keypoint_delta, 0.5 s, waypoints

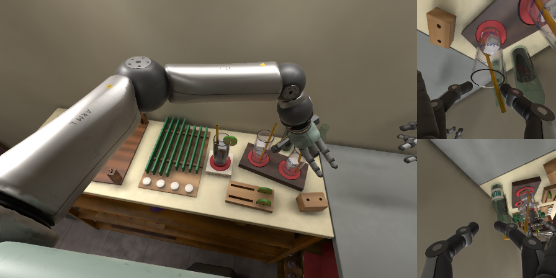R 603 474 392, -55 72 43, -62 1 -79, 23, tips 0 -21 145, 23 102 129, 0 20 147, -23 101 130. L 307 522 377, 48 86 17, -37 3 93, 42, tips 0 31 145, 23 -99 132, 0 -29 146, -23 -99 132. Base. Head 8 52. Camera 715, 0 79 61, 100 0 0

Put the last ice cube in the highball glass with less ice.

R500500500503500503497500496t500499500i500500500m500501500r500501499 L494439504496503503485511490t500500500i500497497m500500500r500496496 B500500500 E501500
